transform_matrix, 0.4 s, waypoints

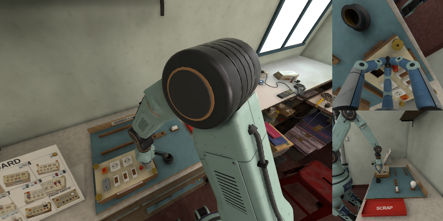R 344 165 94, -1 2 -100, -43 90 2, 11, tips 0 -13 146, 12 7 146, -12 7 146. Base. Camera 50 180 732, 67 -26 -70, -36 -93 0
matrix: -0.902 -0.432 -0.010 0.344 -0.432 0.902 0.020 0.165 0.000 0.022 -1.000 0.094; gripper: 0.011; thumb: 0.000 -0.013 0.146; index: 0.012 0.007 0.146; middle: -0.012 0.007 0.146
base: 0.000 0.000 0.000

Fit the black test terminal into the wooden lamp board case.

matrix: -0.902 -0.431 -0.010 0.344 -0.432 0.902 0.019 0.166 0.001 0.022 -1.000 0.077; gripper: 0.000; thumb: 0.000 0.001 0.139; index: -0.005 -0.004 0.135; middle: 0.006 -0.002 0.135
